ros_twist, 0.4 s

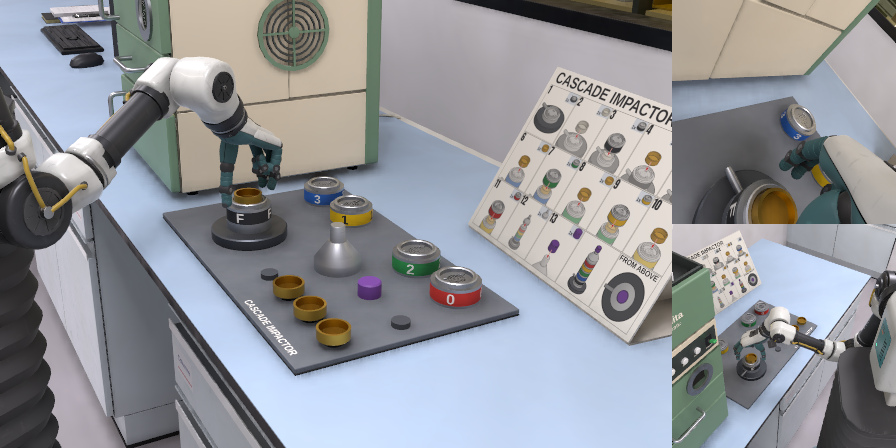R 452 -257 90, 0 0 -100, 100 0 0, 85, tips 16 -4 124, 24 96 126, 6 97 126, -10 41 62, -21 39 56. Base. Camera -551 -1095 581, 77 51 -39, 56 -83 0

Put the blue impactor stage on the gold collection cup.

twist: {linear: {x: 0.003, y: 0.000, z: 0.031}, angular: {x: 0.00, y: 0.00, z: 0.00}}
gripper: {position: 0.086}
thumb: {thumb_x: -0.003, thumb_y: 0.000, thumb_z: 0.000}
index: {index_x: 0.000, index_y: 0.000, index_z: 0.000}
middle: {middle_x: 0.000, middle_y: 0.000, middle_z: 0.000}
ring: {ring_x: 0.000, ring_y: 0.000, ring_z: 0.005}
little: {little_x: 0.001, little_y: -0.001, little_z: 0.006}
cmd_vel: {linear: {x: 0.000, y: 0.000}, angular: {z: 0.000}}
